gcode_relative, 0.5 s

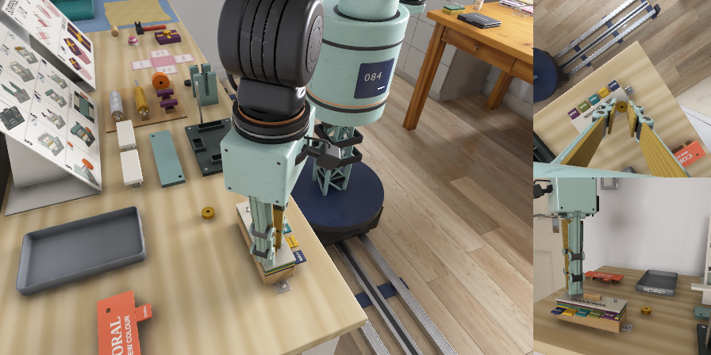R 617 -559 85, 0 0 -100, 72 -69 0, 25. Camera 933 -697 552, -68 28 -68, 38 93 1

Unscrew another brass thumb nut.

G91 G1 X0.0 Y0.0 Z0.0 A0.0 B0.0 C44.2 S16.2
